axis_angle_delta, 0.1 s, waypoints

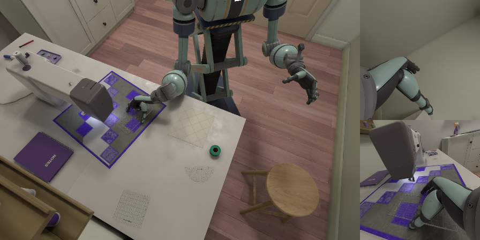R 391 -570 17, 41 -56 -71, -80 -59 0, 58, tips 15 -3 125, 15 96 126, 6 44 75, -10 40 66. L 567 98 214, 49 -86 13, -87 -50 -2, 96, tips 15 12 123, 21 -106 124, 4 -106 125, -13 -107 122. Camera 867 -471 794, -45 12 -89, 26 96 0

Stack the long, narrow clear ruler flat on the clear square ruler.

right position: 0.1 0.0 -0.7; rotation: 0.25 0.18 0.95 0.6; gripper: 5.7; thumb: 0.0 0.0 0.0; index: 0.0 0.0 0.0; middle: 0.0 0.0 0.0; ring: 0.0 0.0 0.0
left position: 0.0 0.0 0.0; rotation: -0.06 -0.99 -0.14 0.1
